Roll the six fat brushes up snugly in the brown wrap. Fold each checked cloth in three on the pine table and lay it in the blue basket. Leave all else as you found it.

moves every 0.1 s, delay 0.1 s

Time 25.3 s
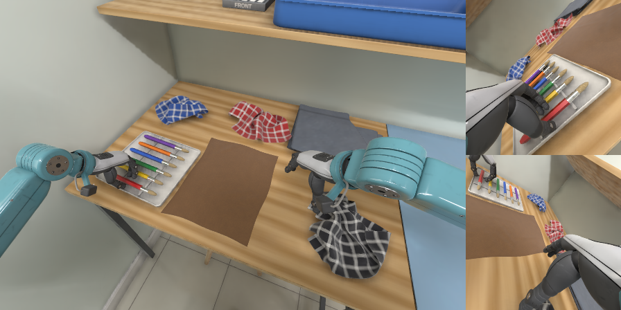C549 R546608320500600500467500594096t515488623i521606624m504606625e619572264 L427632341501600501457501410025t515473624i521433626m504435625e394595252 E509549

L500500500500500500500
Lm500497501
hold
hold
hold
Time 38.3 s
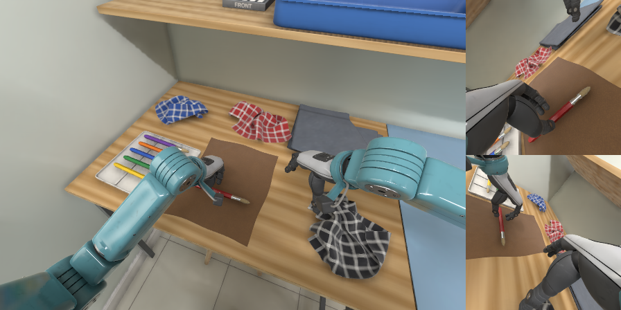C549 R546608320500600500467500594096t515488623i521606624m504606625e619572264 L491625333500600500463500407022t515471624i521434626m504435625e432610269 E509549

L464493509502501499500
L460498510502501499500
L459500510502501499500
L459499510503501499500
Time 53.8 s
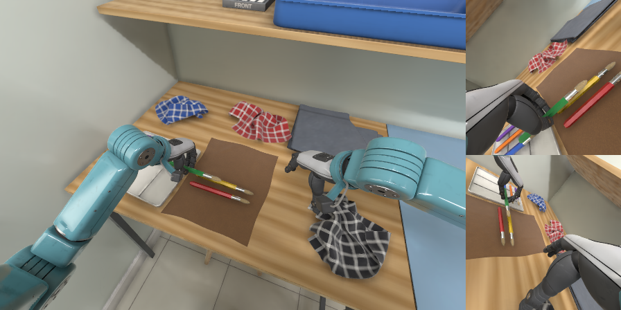C549 R546608320500600500467500594096t515488623i521606624m504606625e619572264 L478623343501600502461502408009t515465624i521442625m504441625e424606272 E509549

L535504489498499501500
L531508490
L525511492499500500500
L518510494
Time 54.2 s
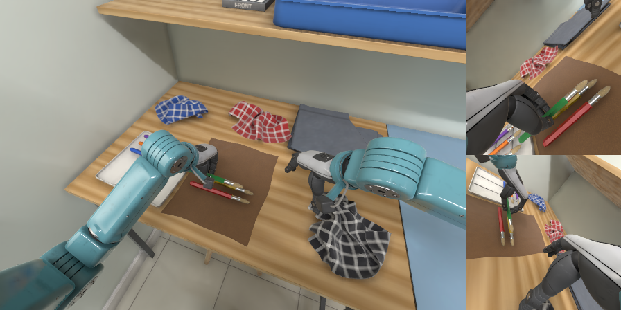C549 R546608320500600500467500594096t515488623i521606624m504606625e619572264 L490625339500600500462500407009t515465624i521442625m504441625e433609273 E509549

L511508495
L505505497
hold
hold
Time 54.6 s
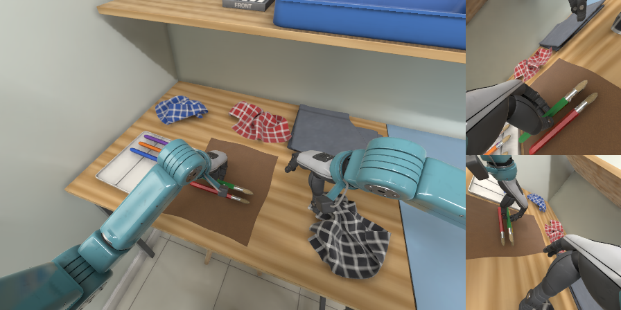C549 R546608320500600500467500594096t515488623i521606624m504606625e620572264 L495628338500600500462500407009t515465624i521442625m504441625e435609272 E509549

hold
L500501500
L500503500
L500505501
L500506501
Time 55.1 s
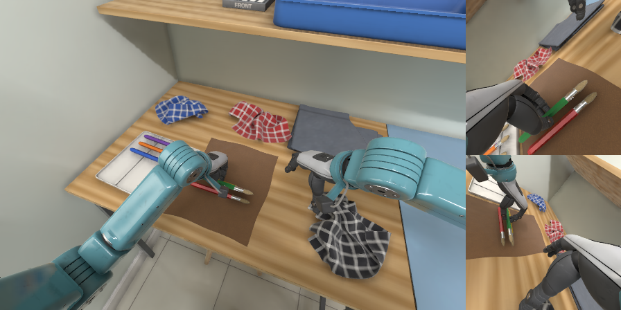C549 R546608320500600500467500594096t515488623i521606624m504606625e620572264 L495629338500600500462500407009t515465624i521442625m504441625e435610271 E509549

L500506500
L500504500
hold
hold
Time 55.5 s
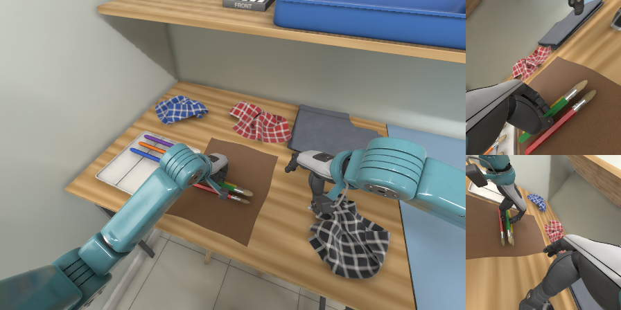C549 R546608320500600500467500594096t515488623i521606624m504606625e620572264 L495631338500600500462500407009t515465624i521442625m504441625e435610271 E509549

hold
Lt501491497i500507497m500504498
Lt500499500i500501500m500501500
Lt500501500i500499500m500499500
Lt500501500i500498500m500498500
Lt500501500i500498500m500498500
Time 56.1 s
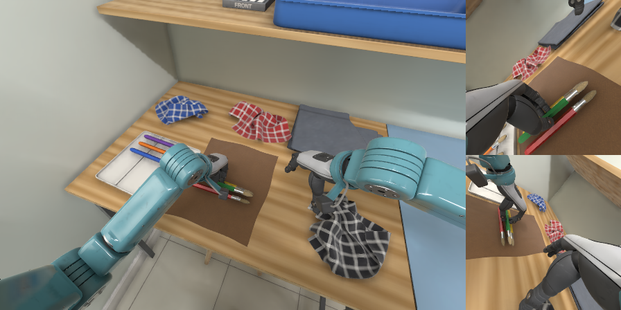C549 R546608320500600500467500594096t515488623i521606624m504606625e620572264 L495631338500600500462500407012t515467624i521440625m504440625e435610271 E509549

Lt500502500i500497500m500497500
Lt500503500i500497500m500497500
Li500497500m500497500
Lt500502500
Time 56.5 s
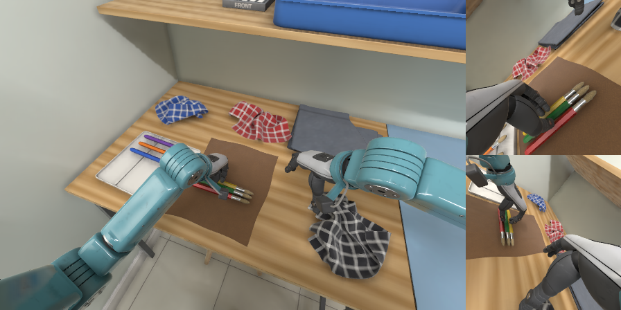C549 R546608320500600500467500594096t515488623i521606624m504606625e620572264 L495631338500600500462500407019t515470624i521436625m504436625e435610271 E509549

Lt500502500
Li500499500
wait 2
L500494500
L499488500
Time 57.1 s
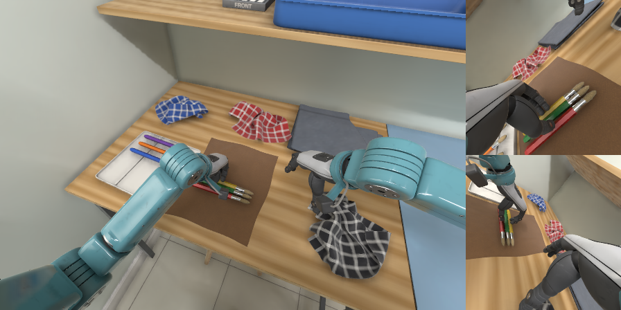C549 R546608320500600500467500594096t515488623i521606624m504606625e620572264 L495631338500600500462500407021t515471624i521435625m504435625e435610271 E509549

L495482502
L489481505501500499500
L477486511502500499500
L466493516502501499500
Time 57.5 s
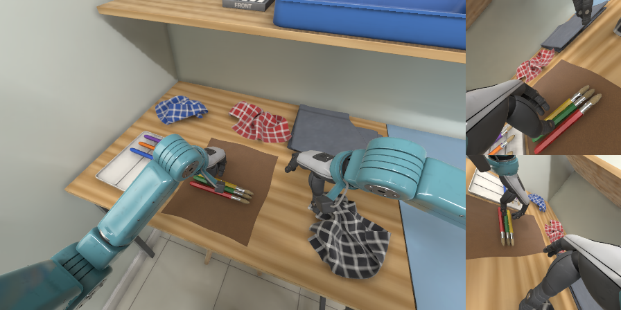C549 R546608320500600500467500594096t515488623i521606624m504606625e619572264 L491624340501600501462501407021t515471624i521435625m504435625e432608273 E509549

L460498518502501499500
L458500519503501499500
L458500519503501499500
L459500519503501499500
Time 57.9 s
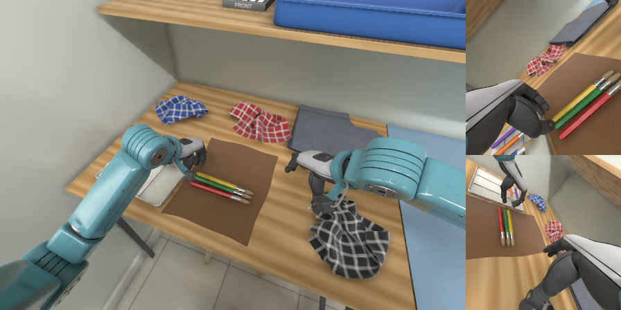C549 R546608320500600500467500594096t515488623i521606624m504606625e620572264 L472623349503600505461506408021t515471624i521435625m504435625e420605272 E509549

L459500519503501499500
L459499519503501499500
L458499519503501499500
L458500519503501499500
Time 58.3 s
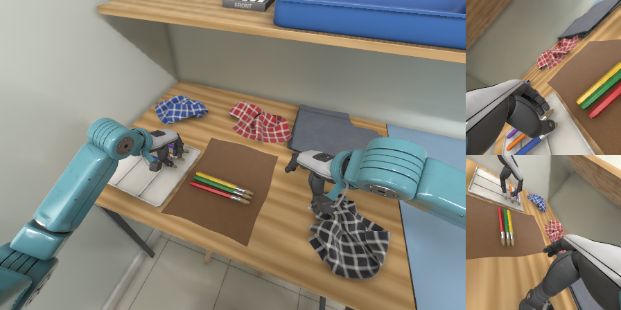C549 R546608320500600500467500594096t515488623i521606624m504606625e620572264 L457622356504599509460510409021t515471624i521435625m504435625e410601271 E509549

L459500519503501499500e485491499
L461501518
L470508514502500499500
L481514509
